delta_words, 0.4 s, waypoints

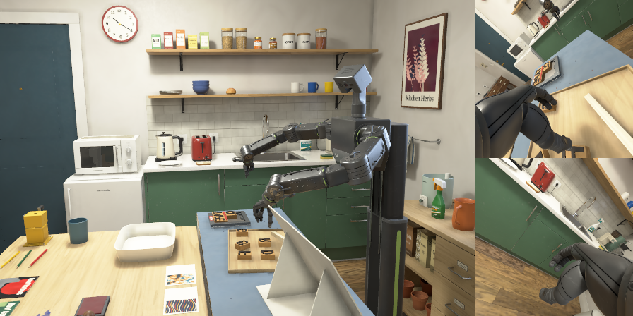R 52 517 2433, 2 99 14, 11 -14 98, 38, tips 13 14 104, 20 64 105, 5 64 105, -9 34 55, -18 33 50. L 103 524 1545, -2 100 2, 50 3 -87, 60, tips 12 -3 105, 20 -76 105, 5 -76 105, -8 -34 56, -18 -33 50. Base. Camera 610, 0 16 99, 100 1 0

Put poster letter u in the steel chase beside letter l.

R right 0 open 1t500499500i500500500m500500500r500500500l500500500 L right 57 down 18 near 123 tipnear 1 cw 29 tipright 1i500500500m500500500r500500500l500500500 B500500500
